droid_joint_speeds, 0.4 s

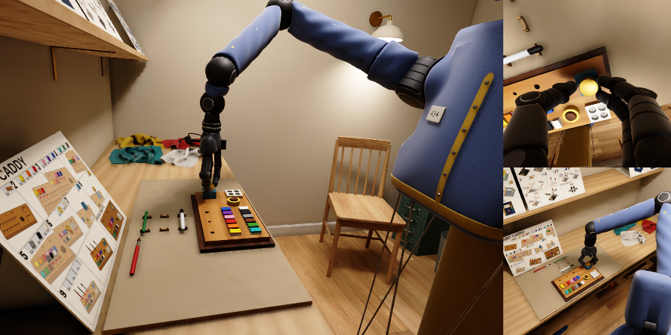R joints 121 36 -140 110 -54 13 -99, 737 -277 889, 0 0 -100, -23 -97 0, 34, tips 0 -29 177, 15 27 178, -15 27 178. Torso joints 658. Base. Camera 740 645 1237, -15 -94 -30, -99 13 8

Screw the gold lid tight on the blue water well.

[-0.12, 0.10, 0.20, -0.01, -0.18, -0.06, -0.98, 0.78, 0.000, 0.000, 0.000, 0.000, 0.000, 0.000, 0.000, 0.000, 0.000, 0.005, 0.000, 0.000, 0.000]
